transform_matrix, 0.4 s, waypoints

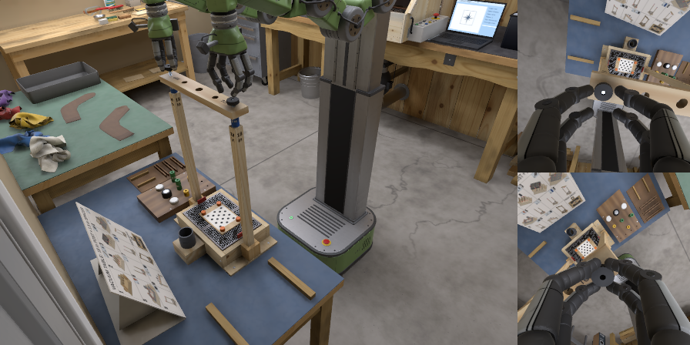R 681 -119 1277, 0 0 -100, -59 -81 0, 4, tips 19 -11 145, 18 9 145, -18 11 145, -18 -13 145. L 678 207 1297, 0 0 -100, 18 -98 0, 28, tips 18 22 147, 18 -22 146, -18 -22 147, -18 22 147. Base. Camera 1172 916 1663, -50 -63 -60, -75 65 -6
right matrix: 0.810 -0.587 0.003 0.681 -0.587 -0.810 0.000 -0.119 0.002 -0.002 -1.000 1.277; gripper: 0.004; thumb: 0.019 -0.011 0.145; index: 0.018 0.009 0.145; middle: -0.018 0.011 0.145; ring: -0.018 -0.013 0.145
left matrix: 0.983 0.182 -0.002 0.678 0.182 -0.983 -0.002 0.207 -0.002 0.002 -1.000 1.297; gripper: 0.028; thumb: 0.018 0.022 0.147; index: 0.018 -0.022 0.146; middle: -0.018 -0.022 0.147; ring: -0.018 0.022 0.147
base: 0.000 0.000 0.000

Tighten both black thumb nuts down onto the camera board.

right matrix: 0.809 -0.587 0.003 0.681 -0.587 -0.809 0.001 -0.119 0.002 -0.002 -1.000 1.273; gripper: 0.000; thumb: 0.018 -0.008 0.144; index: 0.018 0.006 0.144; middle: -0.018 0.007 0.144; ring: -0.018 -0.009 0.144
left matrix: 0.983 0.182 -0.001 0.678 0.182 -0.983 -0.003 0.207 -0.001 0.002 -1.000 1.297
